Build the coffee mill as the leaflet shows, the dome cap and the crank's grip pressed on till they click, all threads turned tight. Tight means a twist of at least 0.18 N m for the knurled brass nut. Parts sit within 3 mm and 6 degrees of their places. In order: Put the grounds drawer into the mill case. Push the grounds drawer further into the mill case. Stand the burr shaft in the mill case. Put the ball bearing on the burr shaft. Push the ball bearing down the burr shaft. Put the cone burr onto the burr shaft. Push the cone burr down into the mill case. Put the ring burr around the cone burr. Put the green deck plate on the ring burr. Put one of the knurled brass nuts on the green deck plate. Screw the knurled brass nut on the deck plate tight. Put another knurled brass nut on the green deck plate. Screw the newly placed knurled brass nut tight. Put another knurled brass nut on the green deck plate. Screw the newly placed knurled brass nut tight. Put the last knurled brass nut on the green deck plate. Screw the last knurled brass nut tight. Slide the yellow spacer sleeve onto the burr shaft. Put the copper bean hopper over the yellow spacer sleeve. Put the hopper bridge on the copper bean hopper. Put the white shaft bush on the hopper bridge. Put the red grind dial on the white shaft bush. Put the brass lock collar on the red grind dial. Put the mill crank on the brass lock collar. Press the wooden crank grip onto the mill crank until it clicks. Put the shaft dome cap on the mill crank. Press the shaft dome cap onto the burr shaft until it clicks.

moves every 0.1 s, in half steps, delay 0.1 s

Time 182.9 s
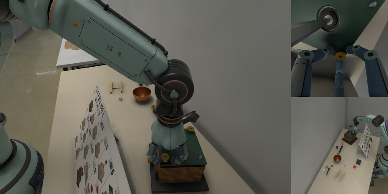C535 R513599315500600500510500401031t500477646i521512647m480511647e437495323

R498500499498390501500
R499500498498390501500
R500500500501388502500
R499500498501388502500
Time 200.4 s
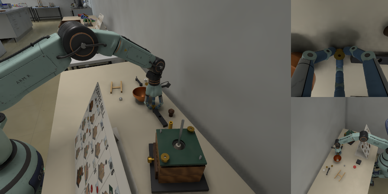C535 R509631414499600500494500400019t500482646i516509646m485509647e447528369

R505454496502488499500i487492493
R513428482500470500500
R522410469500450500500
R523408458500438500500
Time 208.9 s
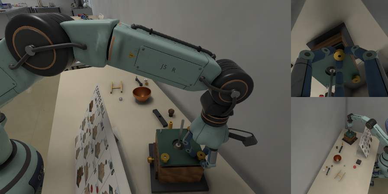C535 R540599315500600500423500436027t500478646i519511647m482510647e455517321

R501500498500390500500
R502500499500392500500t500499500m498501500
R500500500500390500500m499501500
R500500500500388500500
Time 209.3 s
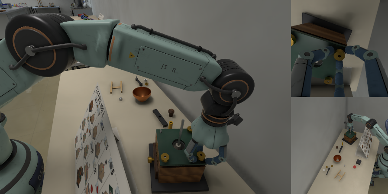C535 R540599315500600500494500400030t500477646i520511647m480511647e455517321

R502500499500388500500
R502500499500388500500
R500500500500390500500
R500500500500388500500
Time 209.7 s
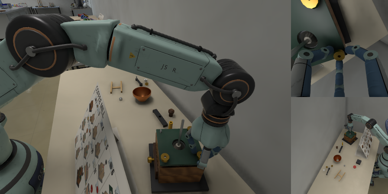C535 R540599315500600500571500429031t500477646i520511647m479512647e455517321

R500500500500390500500
R501500502500392500500
R501500502500388500500
R501500502498390501500
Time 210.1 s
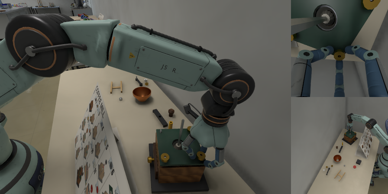C535 R540599315500600500600500505031t500477646i520511647m479512647e455517321

R500500500498388501500
R500500500500388500500
R500500500500388500500
R501500502500390500500
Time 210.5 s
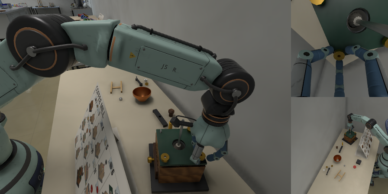C535 R540599315500600500563500578031t500477646i520511647m479512647e456518321

R499500502500388500500
R498502501500388500500
R498500501500390500500
R500500500498390501500
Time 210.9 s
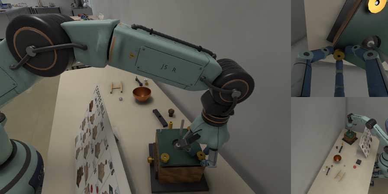C535 R540599315500600500485500599031t500477646i520511647m479512647e455517321

R500500500500388500500t500504501i496498500m505498500
R500500500500390500500
R499500498500396500500t500504500i496498500m505497500
R498500501500436500500t500506500i496497500m505497500
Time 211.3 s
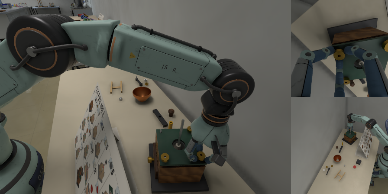C535 R540599315499600500417499555025t500479647i518510647m482510647e456518321

R500500500500478500500t500501500i500499500m505497500
Rt500502499i498498499m502499499
Rt500506497i493495496m506496496
R500502500500508500500t500510496i489493494m510494494
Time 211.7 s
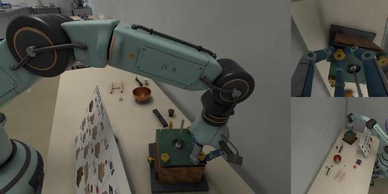C535 R540599315499600500404499529022t500480647i517510647m485509648e455518321

R500500500499546498500t500509496
R501500502499588498500
R500500500500608500500m508493495
R500500500501612502500t500509496i489494495m509492495
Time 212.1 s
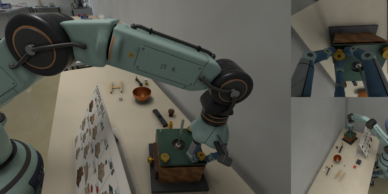C535 R540599315500600500419500559019t500481647i516509646m487509646e455517322

R502498499500610500500t500511495i487493494m510492494
R502500499500612500500t500512495i486492493m512491493
R500500500500610500500
R500500500500612500500
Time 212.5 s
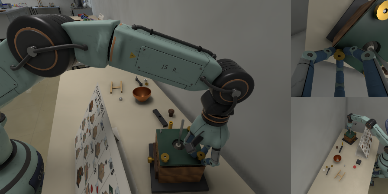C535 R540599315500600500489500599019t500481647i515509646m487509646e456518321

R500500500500610500500
R500500500500612500500
R499500498500612500500
R499500498502610499500
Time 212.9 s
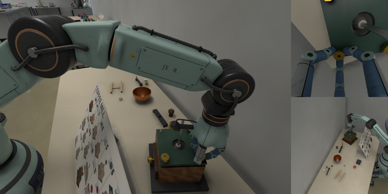C535 R540599315499600500568501574019t500481647i515509646m486509646e456518321

R500500500502612499500
R498498501500610500500
R498500501500610500500i487492493m511490493
R498500501500612500500
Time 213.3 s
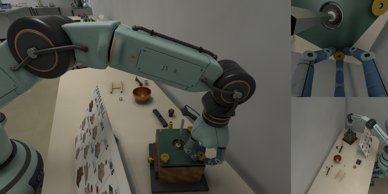C535 R540599315499600500600501500019t500482647i515509646m486509646e456518321

R498498501500612500500
R498500501500612500500
R498500501500612500500
R498498501500614500500
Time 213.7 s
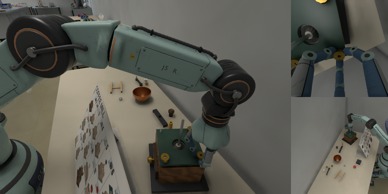C535 R540599314499600500575500434019t500482647i515510646m486509646e456518321

R499498502500612500500
R499500502500610500500
R499500502500612500500
R499498502499610498500
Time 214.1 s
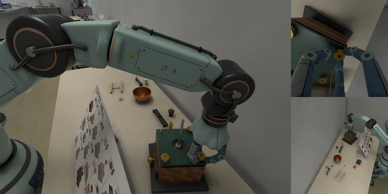C535 R540599314499600500490500401019t500482647i515510646m486509646e456518321

R501498502499610498500
R501498502500610500500t500509496i491494495m508492495
R501498502500612500500t500503499i497498499m503497499
R501498502500596500500t500499500i501500500m499501500
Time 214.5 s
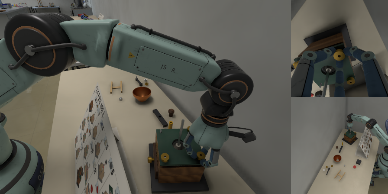C535 R540599315500600500420500441019t500482647i515510646m486509646e455517321

R500500500500520500500t500497500i502501500m497501500
R500500500500436500500t500495500i503502500m496502500
R500500500500396500500
R500500500500392500500t500498500m498501500
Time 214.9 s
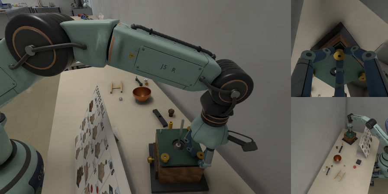C535 R540599315500600500412500453025t500478647i518511647m484510647e455517321

R499500498500388500500m498501500
R501500498500388500500i501500500m498501500
R502500499500388500500
R500500500500390500500
